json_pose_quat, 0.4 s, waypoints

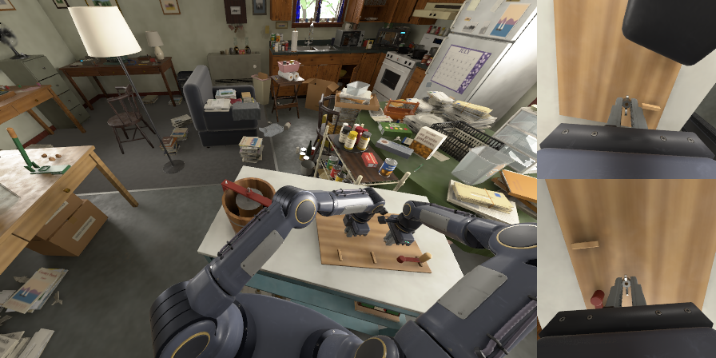R 520 -405 48, 0 0 -100, 99 14 0, 14. L 497 -228 88, 1 0 -100, -96 -27 -1, 14. Base. Camera 53 15 792, 68 17 -71, 23 -97 0
{"right": {"position": [0.520, -0.405, 0.048], "rotation": [0.001, 0.655, 0.756, -0.001], "gripper": 0.014}, "left": {"position": [0.497, -0.228, 0.088], "rotation": [0.002, -0.796, 0.605, -0.003], "gripper": 0.014}, "base": [0.000, 0.000, 0.000]}

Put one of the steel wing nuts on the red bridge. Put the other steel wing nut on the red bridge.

{"right": {"position": [0.507, -0.289, 0.138], "rotation": [0.001, 0.697, 0.717, 0.002], "gripper": 0.000}, "left": {"position": [0.503, -0.109, 0.180], "rotation": [0.003, -0.891, 0.454, 0.001], "gripper": 0.000}}
